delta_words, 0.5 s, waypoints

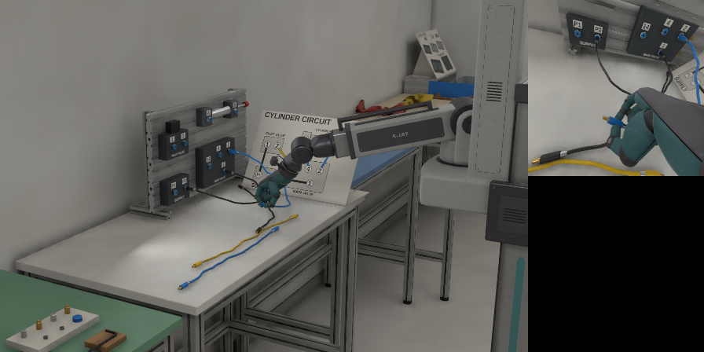R 4 768 2361, -19 93 -31, -58 15 80, 0, tips 17 38 103, 20 58 104, 7 32 71, -8 28 65, -17 31 57. Base. Camera 809, 0 27 96, 100 0 0

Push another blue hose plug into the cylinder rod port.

R left 25 up 33 away 80 tipnear 8 cw 15 tipleft 11 open 1t502515490i502485490m500500499r500501499l500500501 B500500500
